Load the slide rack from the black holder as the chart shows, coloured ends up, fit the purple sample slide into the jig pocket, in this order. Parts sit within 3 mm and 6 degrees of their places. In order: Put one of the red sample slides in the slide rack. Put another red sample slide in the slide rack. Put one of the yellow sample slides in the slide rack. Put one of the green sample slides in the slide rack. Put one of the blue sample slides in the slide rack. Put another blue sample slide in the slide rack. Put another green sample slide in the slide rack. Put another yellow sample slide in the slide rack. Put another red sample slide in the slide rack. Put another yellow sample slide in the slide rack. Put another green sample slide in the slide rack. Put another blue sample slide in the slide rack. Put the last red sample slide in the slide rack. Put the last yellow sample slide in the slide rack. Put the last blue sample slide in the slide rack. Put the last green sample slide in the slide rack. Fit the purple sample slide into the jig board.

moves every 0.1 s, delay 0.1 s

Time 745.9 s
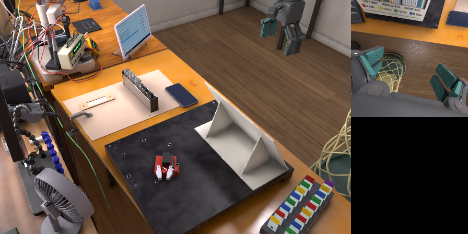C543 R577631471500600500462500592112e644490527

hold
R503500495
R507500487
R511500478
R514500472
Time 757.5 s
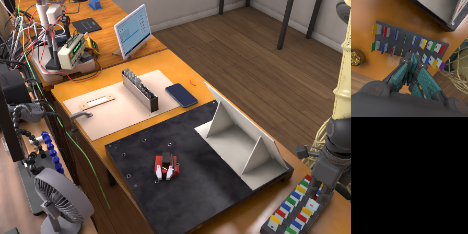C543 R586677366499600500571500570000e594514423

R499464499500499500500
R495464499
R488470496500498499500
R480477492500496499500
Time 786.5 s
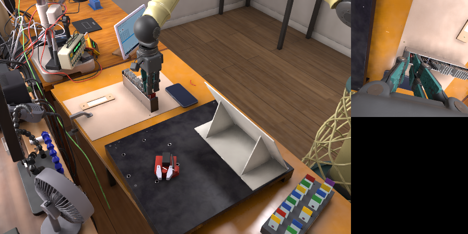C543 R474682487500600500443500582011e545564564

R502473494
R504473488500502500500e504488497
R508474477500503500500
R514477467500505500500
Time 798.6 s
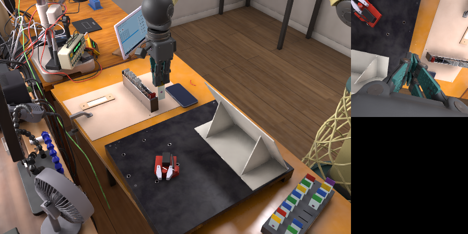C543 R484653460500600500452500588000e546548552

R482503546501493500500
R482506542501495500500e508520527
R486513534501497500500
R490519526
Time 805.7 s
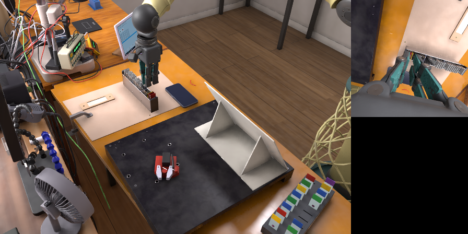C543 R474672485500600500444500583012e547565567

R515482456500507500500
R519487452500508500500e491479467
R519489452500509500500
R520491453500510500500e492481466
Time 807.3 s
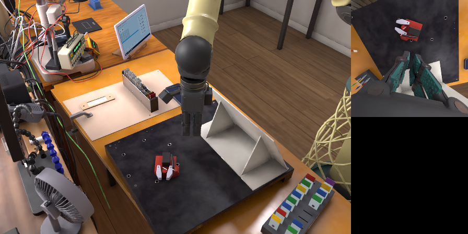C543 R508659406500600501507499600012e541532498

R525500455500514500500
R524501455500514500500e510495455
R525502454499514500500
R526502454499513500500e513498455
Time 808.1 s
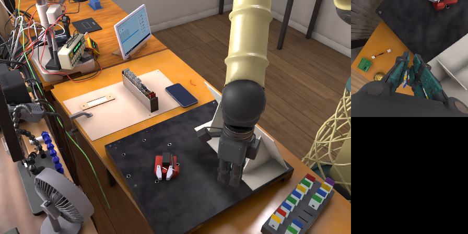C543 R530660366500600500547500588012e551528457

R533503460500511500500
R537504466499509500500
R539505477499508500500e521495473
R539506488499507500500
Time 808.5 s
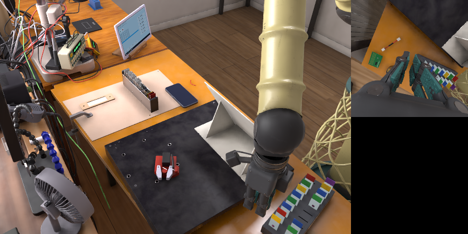C543 R544662348500600500561500579012e560528439

R538509500500506500500e519491487
R537512507500505500500
R532517508500504500500
R525522507500503500500
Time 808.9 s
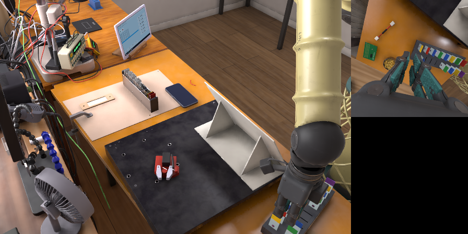C543 R559666346500600500568500573012e569525432

R516527505e503508486
R508530503
R502527502
R500521500
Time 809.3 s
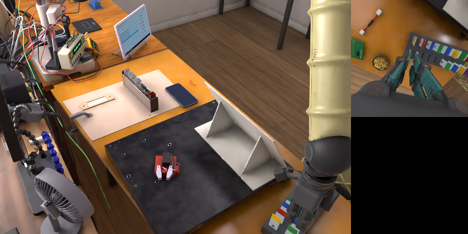C543 R568678349500600500571500571012e572527425

R500515500
R500511500
R499509499
R499509499
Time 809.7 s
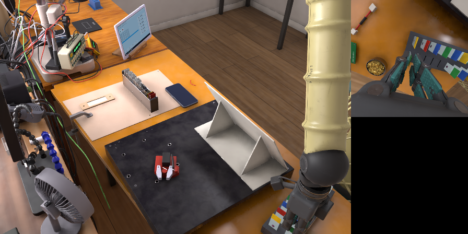C543 R568685349500600500571500571012e572531421

hold
hold
hold
hold
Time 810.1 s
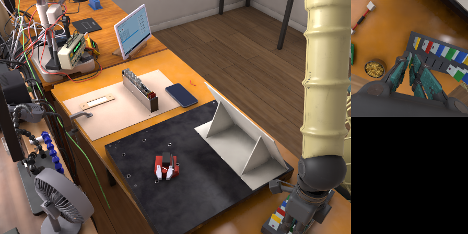C543 R568687348500600500571500571012e572533419

R500500499500500500488
hold
R501500500
hold
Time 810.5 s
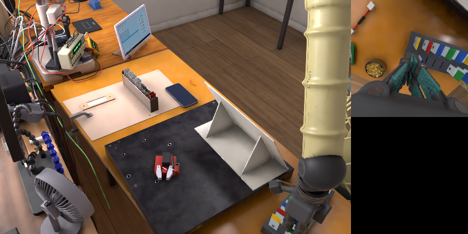C543 R568687348500600500571500571000e572533419

hold
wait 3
R500500501
hold
hold
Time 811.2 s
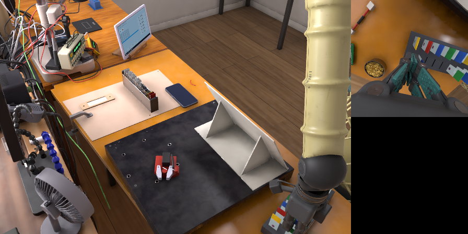C543 R568687349500600500571500571000e572533419

hold
R500496500
R500491500e497496507
R500487500
R500486500
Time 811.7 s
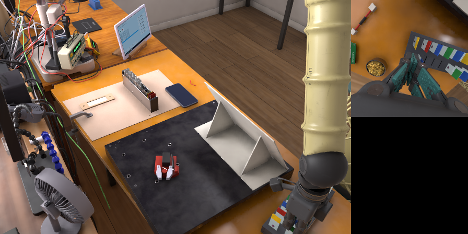C543 R568685348500600500571500571000e572532421

R501485500
R500482500
R500476500
R500470500e500486517
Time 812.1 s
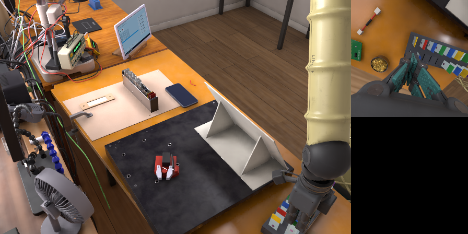C543 R568678349500600500571500571000e573528424

R500464499
R499461499
R493464497500499500500e497488521
R484472496500497500500
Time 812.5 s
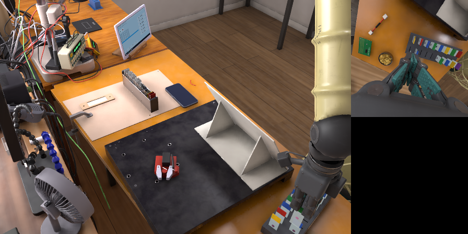C543 R568662348499600500570501571000e574520432

R473482494500496499500
R465489492500495499500
R463495495500494500500
R464498501500493501500e480512510
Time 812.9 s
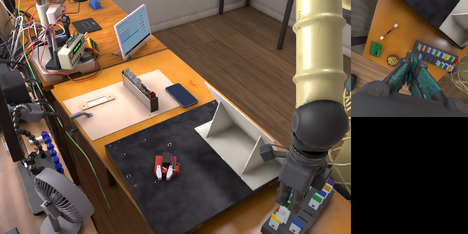C543 R555654346501600500566500576000e568521439

R463500513500493501500
R462500524500492500500
R465500535500490500500e477504535
R468500541500488500500
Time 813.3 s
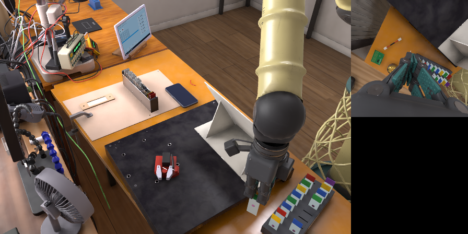C543 R539654353500600500556500583000e559525446

R472499544500487500500e481501542
R475498544501487500500e483501543
R475498545501487501500
R474498546500487501500e486503546
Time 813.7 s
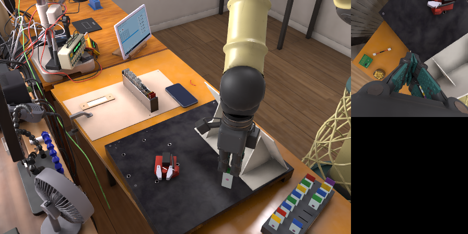C543 R527654372500600500539500592000e550526465

R475498546500486500500
R476499546501486500500e487507547
R476499546501486500500
R476499545501485500500
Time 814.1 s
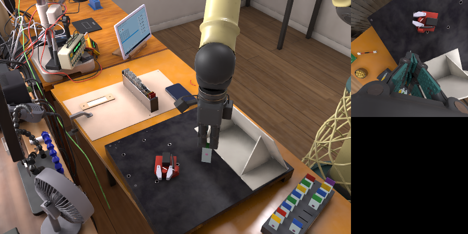C543 R516653392500600499518501598000e544528486

R475499545501485500500e493511547
R475500546501486500500
R476500546500486500500e496514547
R477498545500485500500
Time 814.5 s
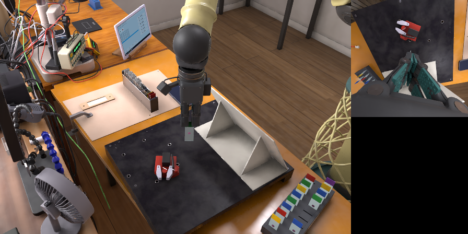C543 R505653413500600500496500600000e541533507

R478498545501486500500e499514545
R477499546501486501500
R478500546501487501500e503516543
R479500546501487500500
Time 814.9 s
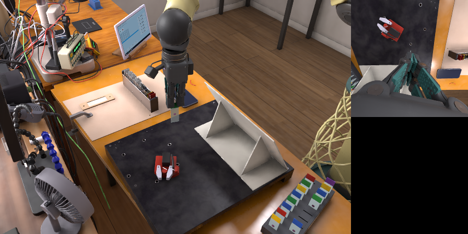C543 R495653433500600499475501597000e541539527

R480500546501488500500e505518541
R480499546501489500500
R479499547501490501500e508518539
R479499548501490501500
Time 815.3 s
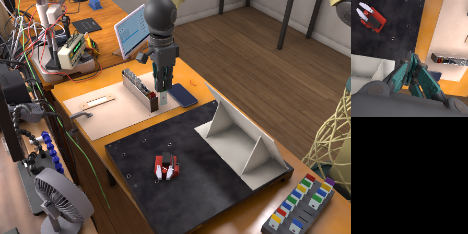C543 R486653453500600500458501591000e543548546

R481500549501491500500
R482499548501492500500e512522536
R483501546501493500500
R484505543501495500500
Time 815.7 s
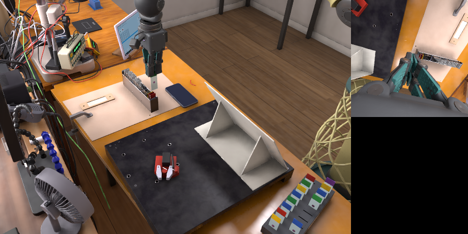C543 R478653474500600499446501584000e548557563

R486512535e506518520
R490518526501499501500
R495521515
R498519506
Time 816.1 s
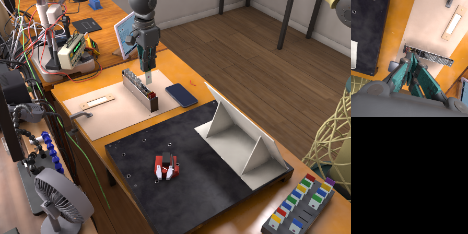C543 R472660489500600500442500582000e551566573

R500513501
R501509499
R501507499
R500506499e498506501
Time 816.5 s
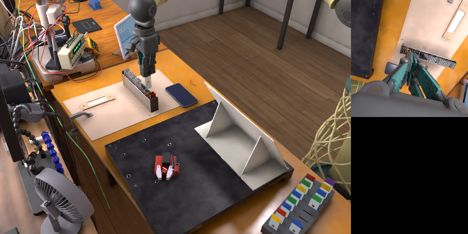C543 R472666490500600500442500582000e550567572

R500504499
hold
hold
hold
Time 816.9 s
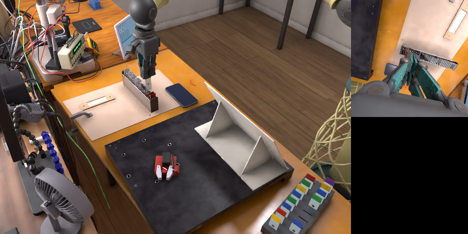C543 R472668489500600500442500582000e549569572

R501500499
R502500499
R502501499
R502502499
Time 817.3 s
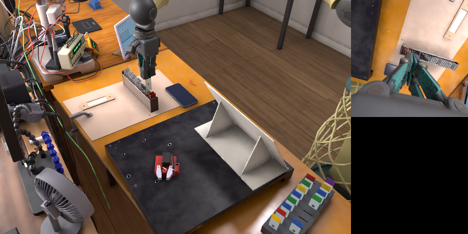C543 R472668490500600500442500582000e549569572

R501504499
R500505499
R500506499
R501507500
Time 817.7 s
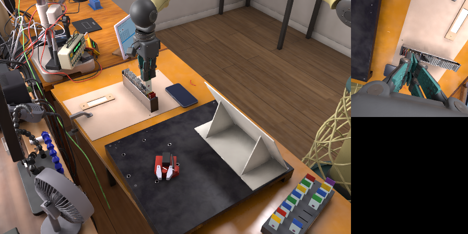C543 R472670489500600500442500582000e549569572

R501506500
R501504499
R501503499
R501503500
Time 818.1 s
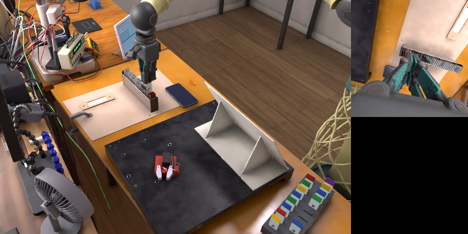C543 R472673489500600500442500582000e548570571

hold
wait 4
R501499499
hold
R501498499
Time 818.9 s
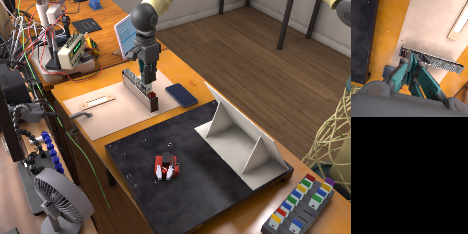C543 R473674489500600500442500582000e548570571

hold
hold
hold
R501503499
R501506499
